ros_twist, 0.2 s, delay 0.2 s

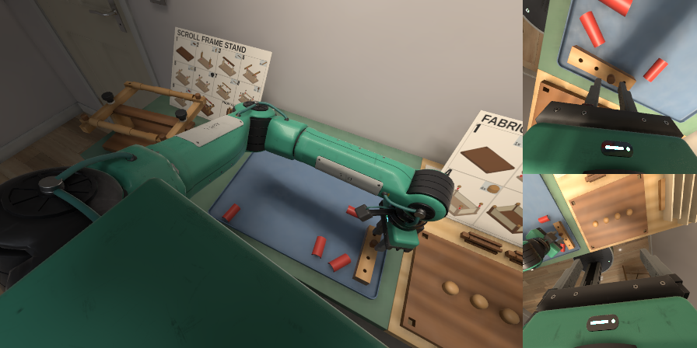R 462 -321 387, 0 0 -100, 0 -100 0, 110. L 469 -57 82, 0 1 -100, 89 46 0, 32. Base. Head 37 53. Camera 115 42 649, 48 36 -80, 60 -80 0

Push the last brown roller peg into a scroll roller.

right_twist: {linear: {x: 0.000, y: 0.000, z: 0.000}, angular: {x: 0.00, y: 0.00, z: 0.00}}
right_gripper: {position: 0.110}
left_twist: {linear: {x: -0.002, y: 0.001, z: -0.002}, angular: {x: 0.00, y: 0.00, z: 0.00}}
left_gripper: {position: 0.032}
cmd_vel: {linear: {x: 0.000, y: 0.000}, angular: {z: 0.00}}
head: {pan: 0.00, tilt: 0.00}
